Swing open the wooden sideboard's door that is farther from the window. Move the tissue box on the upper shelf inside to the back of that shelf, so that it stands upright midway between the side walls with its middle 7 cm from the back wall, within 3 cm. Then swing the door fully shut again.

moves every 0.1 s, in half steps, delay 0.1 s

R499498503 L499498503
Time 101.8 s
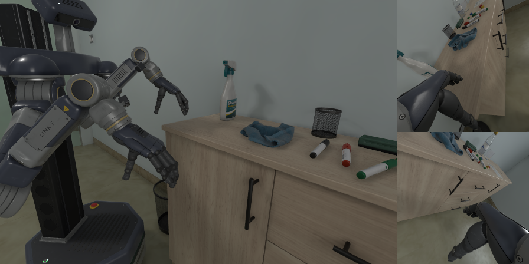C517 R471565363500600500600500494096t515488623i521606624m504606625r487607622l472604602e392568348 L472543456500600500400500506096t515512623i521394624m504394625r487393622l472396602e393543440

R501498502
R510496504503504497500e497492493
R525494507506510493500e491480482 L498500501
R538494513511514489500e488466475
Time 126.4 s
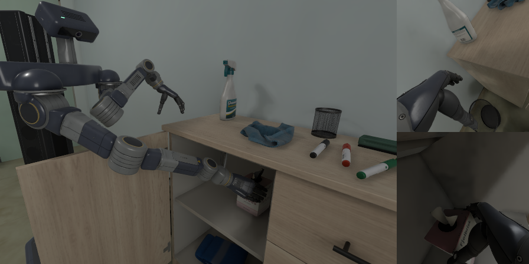C517 R557619447547557568580506440096t515478617i521606623m503604625r487603621l472601603e449562392 L465553505500600500404500472096t515512623i521394624m504394625r487393622l472396602e413541442

R501498577500482500500e517482564
R503498572500484500500e516476571
R500498554500488500500t500508503r501495501
R499498535500492500500
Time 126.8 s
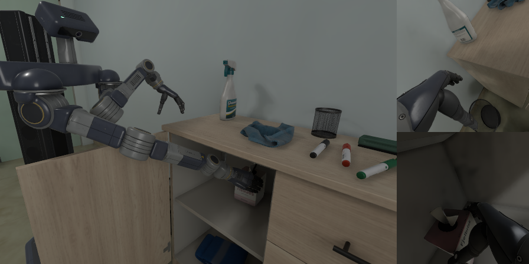C517 R558620463538557573586506450096t514479618i521606622m504605626r487604621l472601603e453557405 L465553506500600500404500472096t515512623i521394624m504394625r487393622l472396602e413541442

R497500525500494500500e507474549
R498500516t499506502m501492500e505476550
R499504507t500505502l501498501e500486543
Rt499502501i500499500m501496500r500497501l500500501e500496528
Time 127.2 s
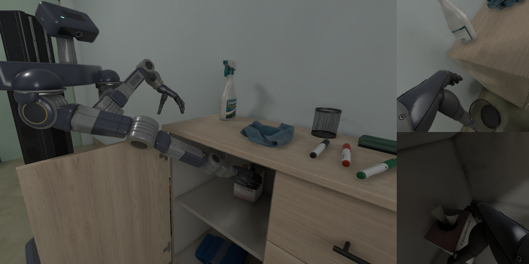C517 R558620467536557574588506453096t515480618i521607622m504605625r487604621l472601604e454552415 L465553506500600500404500472096t515512623i521394624m504394625r487393622l472396602e413541442

Rt499500500i500501500m500500501r500501500l500501500
Rt500499500i500502499m499502500r500502500l500503498
Rt500499499i500504498m500504499r500503500l500503498
R496500500t501497498i500504497m500504498r500504499l500504497
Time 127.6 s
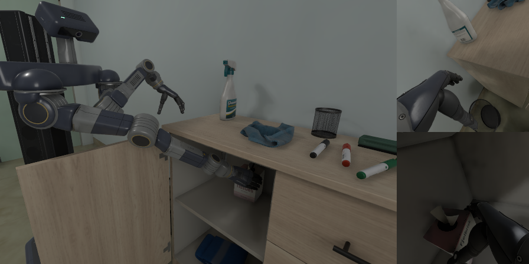C517 R558621467536557574588506453096t515476617i521609621m504607625r487606621l473601604e454552417 L465553505500600500404500472096t515512623i521394624m504394625r487393622l472396602e413541442

Rt500493494i500512492m500510493r500509495l499512491
Rt500491493i500512492m500513490r500518488l498517487
Ri500510494m500511492l499513490
Rt500498499m500509494l499508493
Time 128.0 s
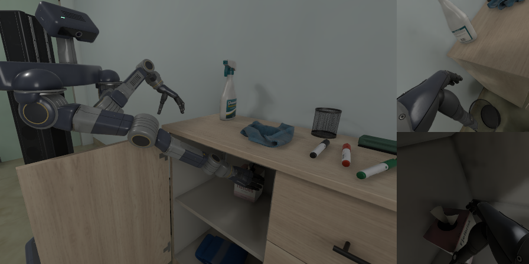C517 R558621467536557574588506452096t515468610i521622613m504620616r487622611l472615594e454552417 L465553505500600500404500472096t515512623i521394624m504394625r487393622l472396602e413541442

Rt500502502i500502499l500504496
Rt500502502i500501499l499504496
Rt500501501
Rl499503497
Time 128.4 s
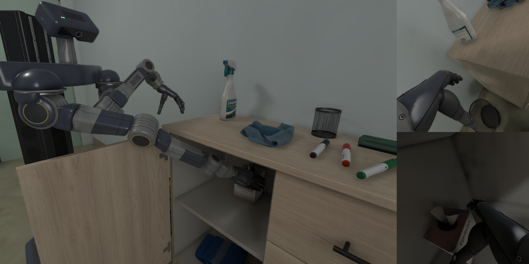C517 R558621467536557574588506452096t515469612i521624612m504625613r487625609l471620590e454552417 L465553505500600500404500472096t515512623i521394624m504394625r487393622l472396602e413541442

Ri500501500
hold
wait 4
R487506494e499518466
R485506491e497532445
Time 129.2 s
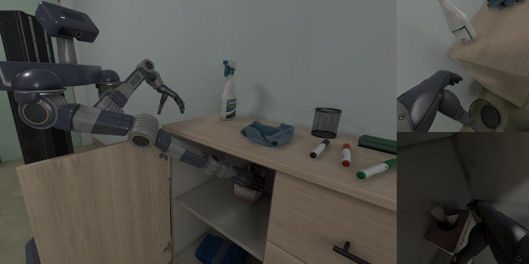C517 R557622466536557574588506453096t515469612i521625612m504625613r487625609l471621588e454553414 L465553506500600500404500472096t515512623i521394624m504394625r487393622l472396602e413541442

R491492489e494536442
R494486491e494524459
R493490492e493514473
R487494488e494516468
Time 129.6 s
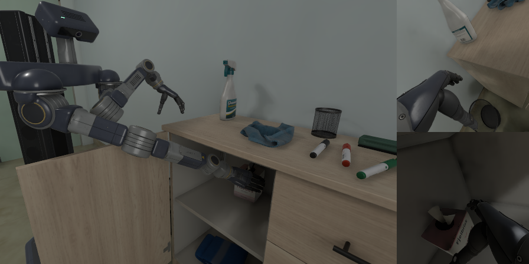C517 R556621464536557574588506452096t515469612i521625612m504625613r487625609l471621588e452559405 L465553505500600500404500472096t515512623i521394624m504394625r487393622l472396602e413541442

R476490473498498501500e488518438
R461488457496498500500e482516412
R447490448489496500500e474510403
R435494446484494502500t500503502i500497502m500497502r500498502l501498502e471498406
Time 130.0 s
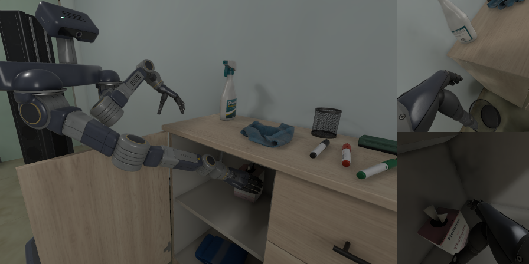C517 R549619456535560571588504453096t515469612i521625612m504625613r487625609l471621588e448562387 L465553505500600500404500472096t515512623i521394624m504394625r487393622l472396602e413541442

R426498444480494504500t500502501i500498501m500499500e470488411
R418502442478492505500t500502501i500496503m500497503r500496503l501496504e468480416
R415504439476492505500t500503502i500496503m500496503r500496503e466474421
R414506438474490506500t500502502i500496504m500496504r500495504l500496504e464468426
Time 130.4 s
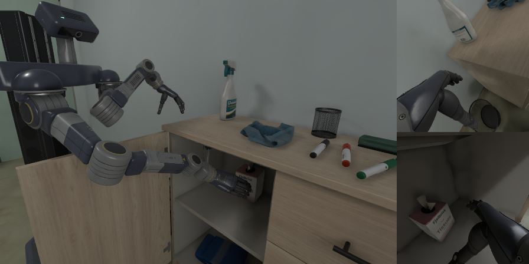C517 R532619442531572562590498457096t515472613i521620615m504621616r487621613l472617592e440559368 L465553505500600500404500472096t515512623i521394624m504394625r487393622l472396602e413541442

R414506436474490506500i500496503m500495503l500497503e464464433
R414506436474492506500t500504503i500495504m500495504r500495503l500495504e462460438
R417504432474492506500t500503502i500495503m500495503
R421498428477492507500t500504502i500494503m500495503r500494503l500495503
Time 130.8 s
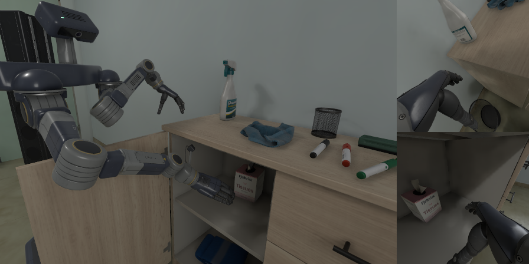C517 R514619427526583549593494463096t515476617i521615619m504615620r487616616l472612597e431552354 L465553505500600500404500472096t515512623i521394624m504394625r487393622l472396602e413541442

R431492420483494505500t500504502m500496503e450450447
R443486417487496505500t500504502i500495503m500496503r500496503l500496503e447442448
R460480421t500504502m500496502r500497502e450440457
R475478432t500507504i501496502m500494502r500496503l500496503e460448471
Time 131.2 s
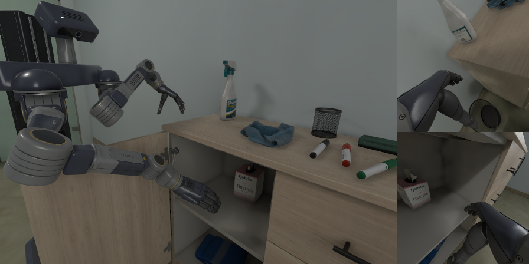C517 R502616410522588542594493466096t515481619i521609622m504610624r487610620l472607600e419541343 L465553505500600500404500472096t515512623i521394624m504394625r487393622l472396602e413541442

R486482450t500504502m500498501r500496502e471462482
R490488470t500505501i500495502m500497501e483472490
R494494485t500504502i500498501
Rt500503501i499500500m500499500
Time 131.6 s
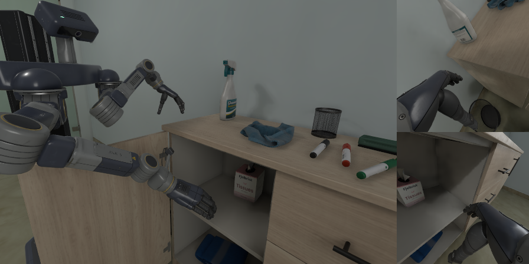C517 R500613402521588542594493466096t515487622i521605624m504606625r487607622l472604602e414535340 L465553505500600500404500472096t515512623i521394624m504394625r487393622l472396602e413541442

Rt500500501i500501500
Rt500501501m500499501
Rt500506502i500497501m500497501
Rt500502500i500499500m500499500
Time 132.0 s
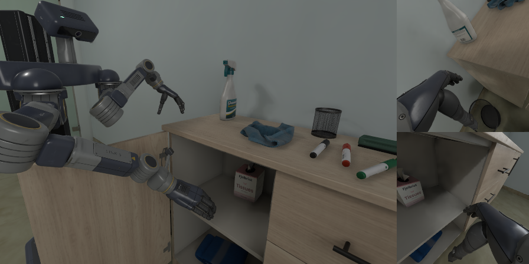C517 R500614402521588542594493466096t515489623i521605624m504605626r487607622l472604602e414535340 L465553505500600500404500472096t515512623i521394624m504394625r487393622l472396602e413541442

R501498502t500499500m500501500
hold
R501498502
hold
hold
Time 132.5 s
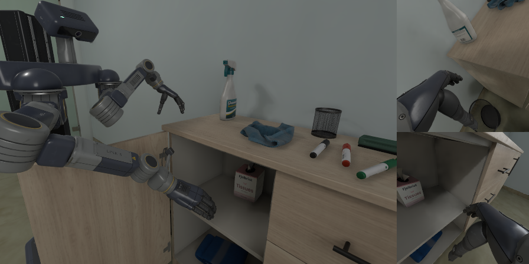C517 R500613402521588542594493466096t515488623i521605624m504606626r487607622l472604602e415535340 L465553505500600500404500472096t515512623i521394624m504394625r487393622l472396602e413541442

hold
R499496503 L498496501
R499488503e500492500 L498488501e500492500
R498476501e500480500 L499478503e503480501
R500468500e500468500 L499470503e500470500
